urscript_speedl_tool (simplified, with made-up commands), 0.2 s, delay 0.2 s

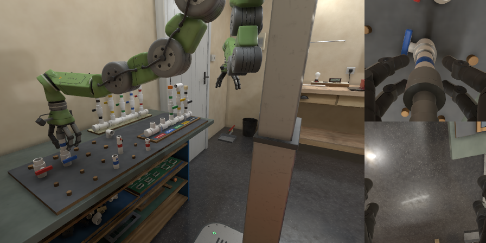R 299 168 1243, 0 100 0, -74 0 67, 126, tips 18 -74 147, 18 74 147, -18 74 147, -18 -74 147. L -479 320 695, 0 100 0, -95 0 31, 40, tips 19 28 147, 18 -28 147, -18 -28 147, -18 28 147. Base. Camera 417, 0 31 95, 100 2 0

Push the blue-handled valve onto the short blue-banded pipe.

right: speedl(in_tool([0.000, 0.000, 0.000, 0.00, 0.00, 0.00]), a=5)
right: rq_move(0)
right: set_thumb([0.000, 0.000, 0.000])
right: set_index([0.000, 0.000, 0.000])
right: set_middle([0.000, 0.000, 0.000])
right: set_ring([0.000, 0.000, 0.000])
left: speedl(in_tool([0.000, 0.000, 0.000, 0.00, 0.00, -0.04]), a=5)
left: rq_move(250)
left: set_thumb([0.000, -0.004, -0.005])
left: set_index([0.000, 0.007, -0.009])
left: set_middle([0.000, 0.005, -0.009])
left: set_ring([0.000, -0.007, -0.009])
set_base([0.000, 0.000, 0.00])
